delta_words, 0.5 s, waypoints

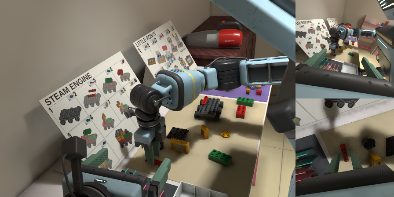R -34 554 653, 2 100 0, 49 0 87, 32. L -57 311 360, 34 24 91, 94 0 -35, 110. Base. Camera 577, -5 47 88, 100 10 0

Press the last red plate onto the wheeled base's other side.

R right 1 down 3 near 2 tipaway 0 close 32 L right 0 B500500500
